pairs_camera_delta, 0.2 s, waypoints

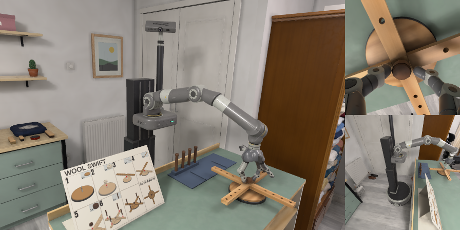R 416 341 1197, -4 97 25, 94 -4 33, 42, tips 0 -34 176, 30 125 157, 0 31 178, -30 124 158. Base. Camera 710, 4 -97 -25

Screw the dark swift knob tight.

position x=+0 y=+0 z=+0 rotation rx=+0.6 ry=-10.1 rz=-2.7 grip=-9 thumb thumb_x=+0 thumb_y=+4 thumb_z=+0 index index_x=+0 index_y=+0 index_z=+0 middle middle_x=+0 middle_y=-4 middle_z=+0 ring ring_x=+0 ring_y=+0 ring_z=+0 | base forward=+0 left=+0 turn_left=+0.0
